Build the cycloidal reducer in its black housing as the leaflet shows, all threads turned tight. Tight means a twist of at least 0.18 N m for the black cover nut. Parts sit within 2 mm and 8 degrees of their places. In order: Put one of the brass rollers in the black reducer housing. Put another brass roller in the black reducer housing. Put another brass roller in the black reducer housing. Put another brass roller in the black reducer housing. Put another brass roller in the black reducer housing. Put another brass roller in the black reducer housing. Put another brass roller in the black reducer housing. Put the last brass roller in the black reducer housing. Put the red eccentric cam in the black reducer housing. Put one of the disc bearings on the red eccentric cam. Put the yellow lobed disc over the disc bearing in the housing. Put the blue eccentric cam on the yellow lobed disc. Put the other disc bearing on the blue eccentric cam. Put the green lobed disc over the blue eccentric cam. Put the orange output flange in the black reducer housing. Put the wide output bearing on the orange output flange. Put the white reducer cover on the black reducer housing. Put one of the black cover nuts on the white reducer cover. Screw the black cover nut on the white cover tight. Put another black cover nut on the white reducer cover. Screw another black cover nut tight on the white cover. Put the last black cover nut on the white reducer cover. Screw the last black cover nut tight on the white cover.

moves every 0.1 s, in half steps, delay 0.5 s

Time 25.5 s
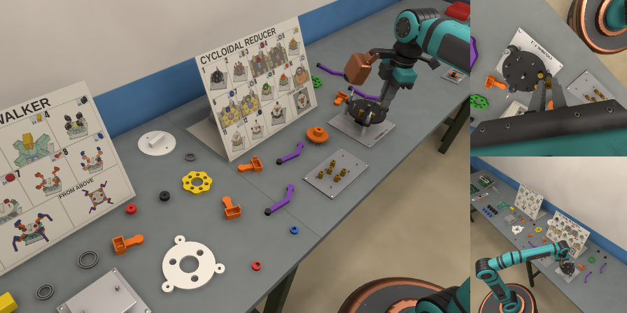C544 R621653480499600499513499401013

R500504498
hold
hold
R500500498
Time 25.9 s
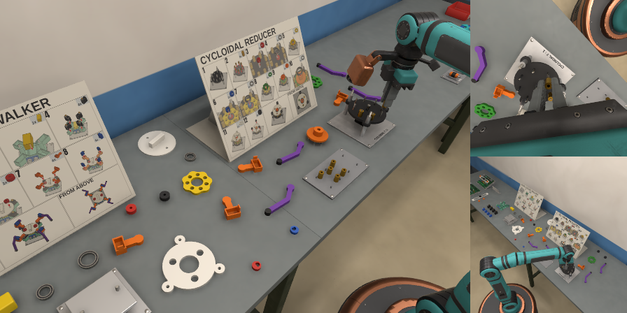C544 R625661485500600499513499401013

R500504498
R500506498
R500508498
R500508498
R500510498
R500516498
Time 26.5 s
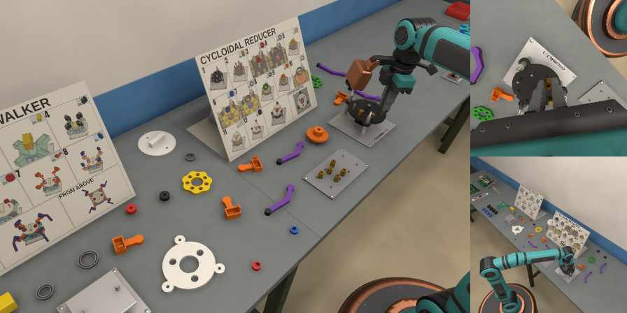C544 R625663485500600499513499401013

R500520498
R502520498
R502518496
R502512496
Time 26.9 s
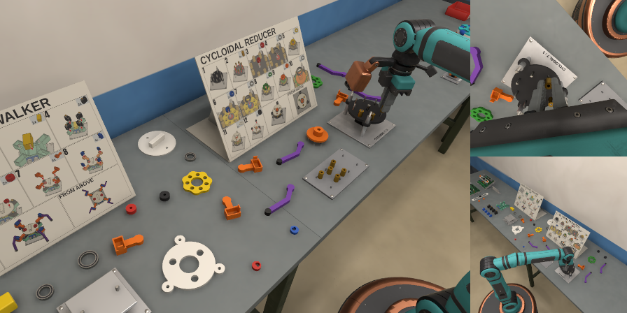C544 R625664485500600499513499401013

R502508496
hold
hold
hold
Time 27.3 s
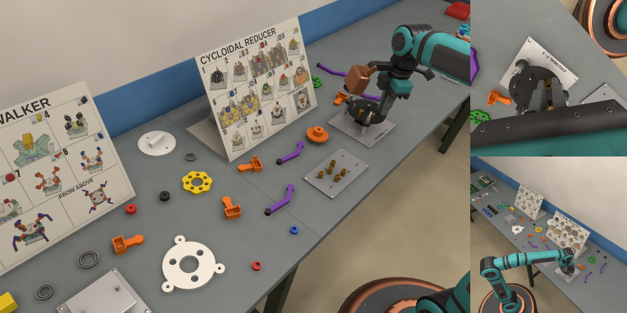C544 R625668485500600499513499401013

R502500496500502500510
R502500496500502500509
R500498498
hold
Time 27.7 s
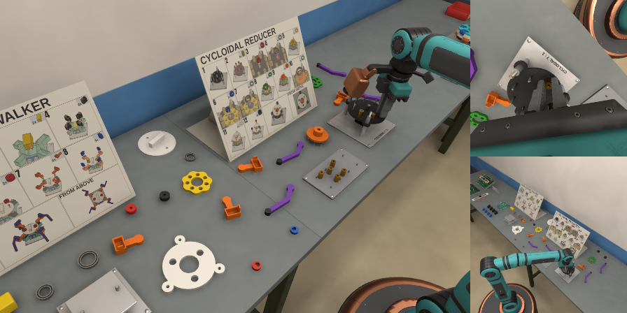C544 R625669485500600500513500401013

hold
R500498498
hold
hold
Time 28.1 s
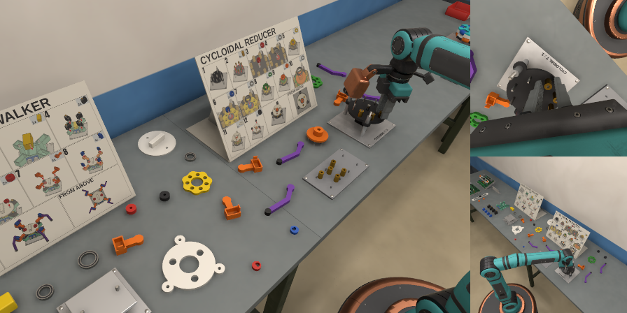C544 R625669484500600500512500401022

R500482498
R500462498
R500438496
R498424492
R486428480500498500500
R475444462
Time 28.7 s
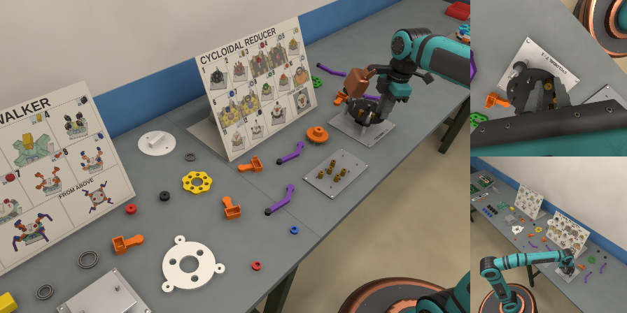C544 R625669484500600500512500401022

R453468435500498500500
R438490411500498500500
R422510391500496500500
R414522378500494500500
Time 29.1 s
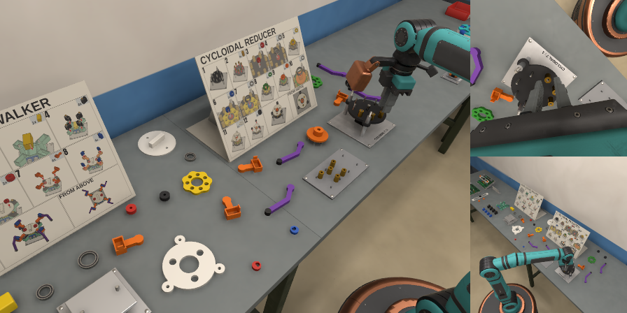C544 R625660484500600500512500401022

R408532372
R408536370500496502500
R408542372500496502500
R412548376500494502500
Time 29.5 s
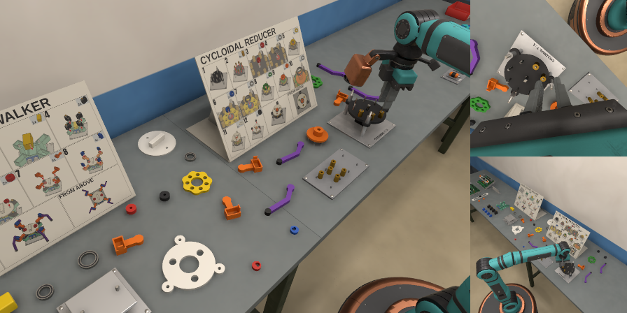C544 R616655471500600500513500401022

R424556393
R438560411
R459558439498498502500
R475552462
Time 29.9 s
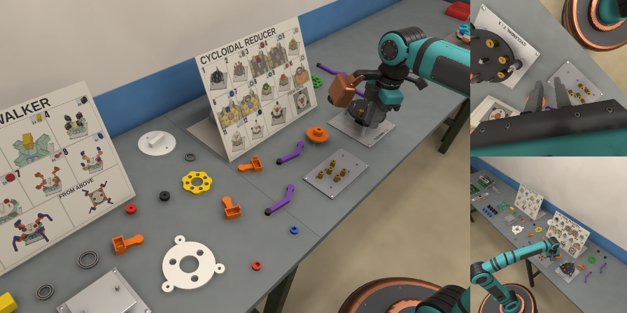C544 R603660453500600500516500401022

R488536482
hold
hold
hold
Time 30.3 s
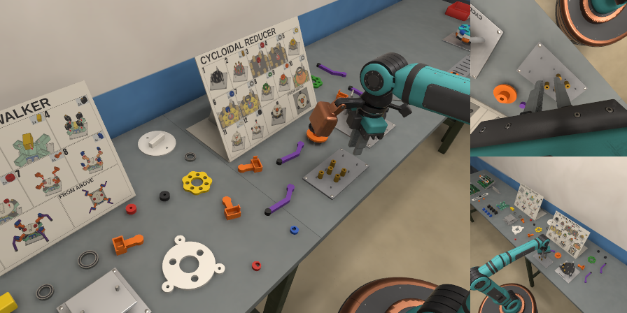C544 R590669437500600501518501402022

hold
R500504498
R500512498
R500522498
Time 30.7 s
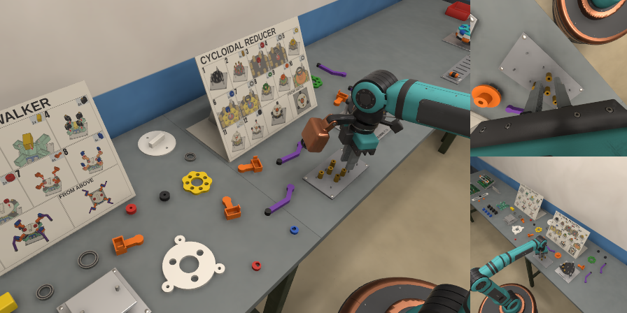C544 R588675433500600500519500402022

R500526498
R500526498
R502524498
R502518498
R502512498
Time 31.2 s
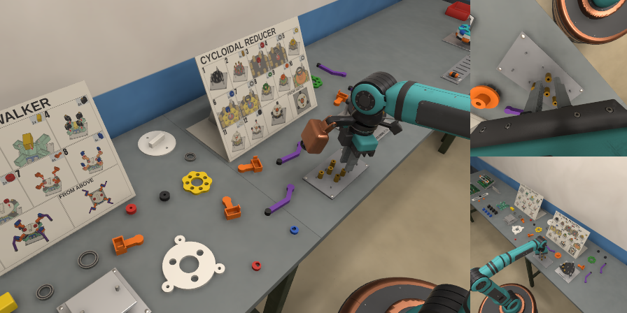C544 R588678433500600500519500402022

R500506498
hold
hold
hold
